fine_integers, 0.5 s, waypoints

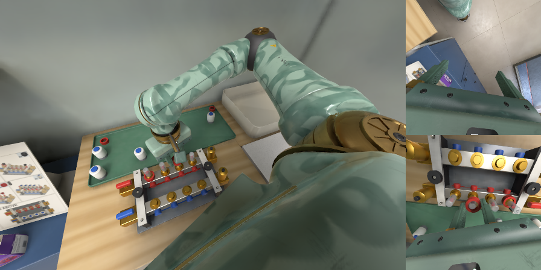R 335 -139 1023, -1 -2 -100, 0 100 -2, 33. L 204 463 1123, 1 1 -100, -50 87 0, 110. Base. Head -42 50. Camera 110 -51 1410, 48 -43 -77, -67 -74 0
33506,-13875,102301,-46,-31308,290,3276,20433,46313,112269,-8126,30277,86,11000,0,0,0,-7319,8718

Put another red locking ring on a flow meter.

33390,-13885,98146,-38,-31327,276,3037,20441,46299,112272,-8125,30276,88,11000,1,-5,1,-7312,8715
